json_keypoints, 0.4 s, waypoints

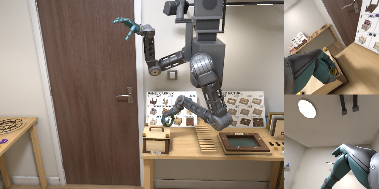R 502 91 834, 53 77 -34, 48 6 88, 96, tips 15 -12 123, 21 106 124, 4 106 125, -13 107 122. L 227 -51 144, 0 -1 -100, -100 6 0, 18, tips 14 -30 124, 24 -64 125, 6 -62 124, -10 -40 66. Base. Camera 210 1598 992, 11 -93 -35, -99 -11 -3
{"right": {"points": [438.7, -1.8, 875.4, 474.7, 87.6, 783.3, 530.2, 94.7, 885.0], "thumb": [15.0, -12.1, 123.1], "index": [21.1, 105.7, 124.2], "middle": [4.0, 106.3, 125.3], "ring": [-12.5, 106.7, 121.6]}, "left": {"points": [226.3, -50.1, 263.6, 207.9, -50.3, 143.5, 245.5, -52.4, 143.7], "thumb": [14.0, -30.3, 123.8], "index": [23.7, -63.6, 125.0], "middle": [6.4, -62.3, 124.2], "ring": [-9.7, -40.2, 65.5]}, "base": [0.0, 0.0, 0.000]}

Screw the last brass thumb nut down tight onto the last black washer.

{"right": {"points": [438.8, -1.5, 875.5, 474.9, 88.0, 783.5, 530.3, 94.9, 885.2], "thumb": [14.9, -12.0, 123.1]}, "left": {"points": [226.3, -51.0, 263.7, 220.5, -44.1, 143.6, 234.9, -58.1, 143.8], "thumb": [18.9, -61.6, 111.1], "index": [20.8, -47.4, 118.7], "middle": [5.8, -48.7, 118.2], "ring": [-9.7, -40.2, 60.3]}, "base": [-0.1, -0.1, 0.000]}
